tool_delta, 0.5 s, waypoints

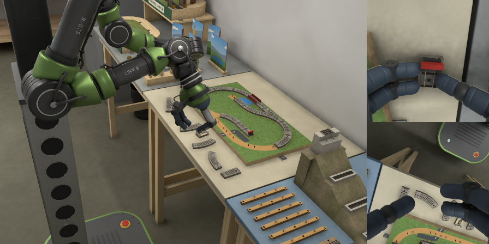R 53 616 885, 0 100 0, -82 0 57, 28, tips 0 -23 129, 12 22 131, -12 22 131. L 46 806 1499, -1 100 2, -33 -2 94, 16, tips 0 17 129, 12 -16 131, -12 -16 131. Base. Camera 1663, 2 55 83, 100 -4 0

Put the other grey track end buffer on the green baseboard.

R500500500500500500499t500501500i500500500m500500500 L488489457500500512485t500494497i500506497m500506497 B500500500
